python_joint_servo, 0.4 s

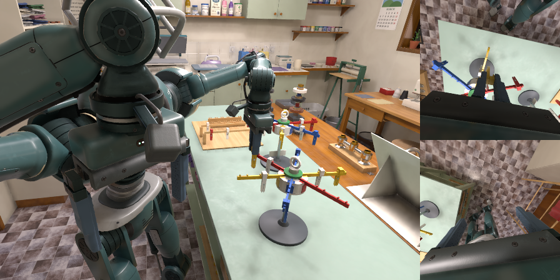R joints 148 70 -112 110 -60 115 -117, 331 -344 1291, -1 0 -100, -35 -94 0, 110. L joints 112 45 -95 122 -72 92 -70, 359 148 1153, 1 1 -100, -56 83 0, 16. Torso joints 489. Base. Camera 503 -538 1511, -35 83 -44, 92 40 3
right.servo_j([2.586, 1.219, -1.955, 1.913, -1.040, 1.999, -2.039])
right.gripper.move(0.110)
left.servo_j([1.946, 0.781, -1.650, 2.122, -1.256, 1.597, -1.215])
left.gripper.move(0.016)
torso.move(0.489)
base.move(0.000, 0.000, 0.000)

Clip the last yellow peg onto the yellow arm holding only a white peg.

right.servo_j([2.585, 1.222, -1.956, 1.916, -1.041, 1.997, -2.039])
left.servo_j([1.934, 0.677, -1.653, 2.133, -1.256, 1.547, -1.173])
left.gripper.move(0.000)
torso.move(0.490)
